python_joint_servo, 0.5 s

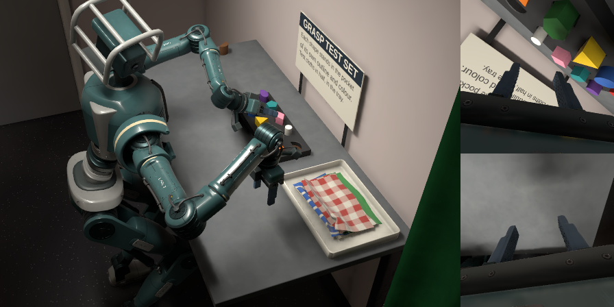R joints 97 88 -72 110 101 -113 15, 336 -438 164, -1 2 -100, 17 -99 -2, 65. L joints 101 7 -101 105 42 -91 -49, 518 -41 124, 84 4 -54, -29 88 -38, 55. Torso joints 265. Base. Camera -114 -1416 1247, 25 71 -66, 94 -33 0
right.servo_j([1.693, 1.531, -1.255, 1.922, 1.763, -1.977, 0.265])
right.gripper.move(0.065)
left.servo_j([1.755, 0.115, -1.754, 1.826, 0.730, -1.596, -0.848])
left.gripper.move(0.055)
torso.move(0.265)
base.move(0.000, 0.000, 0.000)

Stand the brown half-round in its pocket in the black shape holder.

left.servo_j([1.686, 0.359, -1.649, 1.957, 0.748, -1.603, -0.624])
left.gripper.move(0.052)
